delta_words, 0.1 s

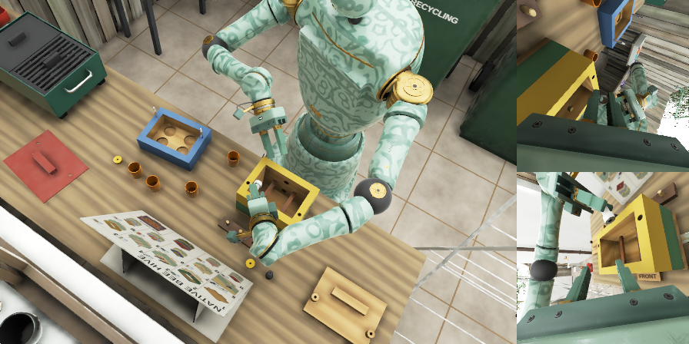R 118 962 572, 31 45 -84, -56 80 22, 46. L 53 980 455, -14 43 89, -23 -89 39, 14. Base. Camera 1175, 6 88 47, 100 -7 0

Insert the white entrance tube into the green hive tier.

R down 3 near 18 tipnear 1 cw 1 tipright 1 L right 35 up 3 away 17 tipaway 10 tipright 8 close 14 B500500500
